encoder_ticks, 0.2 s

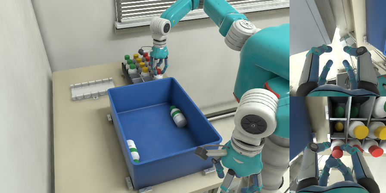R joints 94 124 -105 126 -81 71 -16, 274 -515 115, 3 2 -100, -84 -55 -4, 1, tips 0 -31 123, 18 0 126, 0 -17 79, -18 0 127. L joints 116 45 -101 89 -61 77 -15, 482 123 200, -1 1 -100, 27 -96 -1, 43, tips 0 28 123, 28 0 123, 0 -28 123, -28 0 123. Torso joints 389. Base. Camera 818 296 693, -40 -69 -60, -86 50 -1
3116,3455,849,3480,1124,2858,1861,1,0,-31,123,18,0,126,0,-17,79,-18,0,127,3362,2558,904,3064,1356,2920,1882,43,0,28,123,28,0,123,0,-28,123,-28,0,123,389,0,0,2048

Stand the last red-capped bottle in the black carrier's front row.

3133,3452,810,3481,1108,2838,1863,1,0,-31,123,10,0,124,0,-17,79,-10,0,124,3363,2557,904,3064,1356,2921,1882,42,0,28,123,28,0,123,0,-28,123,-28,0,123,389,0,0,2048
